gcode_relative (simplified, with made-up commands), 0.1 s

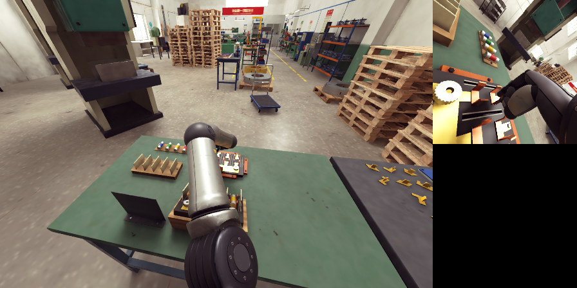R 218 -711 894, 23 -10 -97, 74 -63 24, 0, tips 18 37 67, 14 42 105, 5 36 63, -8 34 56. Base. Head -80 38. Camera 66 -90 1456, 14 -77 -62, -98 -17 0

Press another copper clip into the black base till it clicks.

G91 G1 X0.0 Y1.1 Z2.4
M100 (index) 0.0 -0.5 -1.0
